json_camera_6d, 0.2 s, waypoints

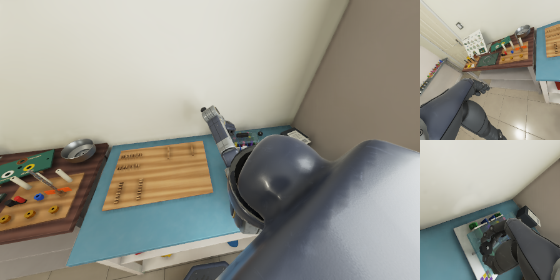R 88 -22 889, 0 72 70, 80 -42 43, 17, tips 12 28 124, 32 58 125, 8 62 125, -10 43 56, -22 42 51. L -497 363 83, 0 72 70, 79 43 -44, 96, tips 15 12 123, 21 -106 124, 4 -106 125, -13 -107 122, -28 -104 102. Base. Head -52 44. Camera 693, 0 -72 -70
{"right": {"position": [0.088, -0.022, 0.889], "rotation": [-0.599, -0.557, 0.575, 0.801, -0.420, 0.428], "gripper": 0.017, "thumb": [0.012, 0.028, 0.124], "index": [0.032, 0.058, 0.125], "middle": [0.008, 0.062, 0.125], "ring": [-0.010, 0.043, 0.056], "little": [-0.022, 0.042, 0.051]}, "left": {"position": [-0.497, 0.363, 0.083], "rotation": [0.618, -0.547, 0.565, 0.786, 0.429, -0.445], "gripper": 0.096, "thumb": [0.015, 0.012, 0.123], "index": [0.021, -0.106, 0.124], "middle": [0.004, -0.106, 0.125], "ring": [-0.013, -0.107, 0.122], "little": [-0.028, -0.104, 0.102]}, "base": [0.000, 0.000, 0.000], "head": [-0.906, 0.769]}

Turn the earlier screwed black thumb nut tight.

{"right": {"position": [0.085, -0.024, 0.891], "rotation": [-0.599, -0.558, 0.574, 0.801, -0.418, 0.429], "gripper": 0.005, "thumb": [0.012, 0.033, 0.122], "index": [0.026, 0.056, 0.124], "middle": [0.007, 0.060, 0.124], "ring": [-0.010, 0.043, 0.056], "little": [-0.021, 0.042, 0.051]}, "left": {"position": [-0.497, 0.363, 0.084], "rotation": [0.618, -0.547, 0.565, 0.786, 0.429, -0.445], "gripper": 0.096, "thumb": [0.015, 0.012, 0.123], "index": [0.021, -0.106, 0.124], "middle": [0.004, -0.106, 0.125], "ring": [-0.013, -0.107, 0.122], "little": [-0.028, -0.104, 0.102]}, "base": [0.000, 0.000, 0.001], "head": [-0.905, 0.769]}
